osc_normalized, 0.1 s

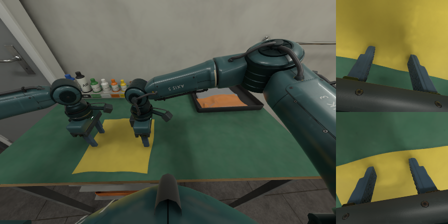R 386 83 24, 0 0 -100, -100 -2 0, 54. L 386 283 25, -1 -1 -100, -100 -1 1, 54. Base. Head 0 41. Camera 113 0 399, 75 0 -66, 0 -100 0

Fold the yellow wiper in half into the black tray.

[0.000, 0.003, -0.006, 0.000, 0.000, 0.000, 0.02, -0.001, 0.001, -0.005, 0.000, 0.000, 0.000, 0.01, 0.000, 0.000, 0.000, 0.000, 0.000]
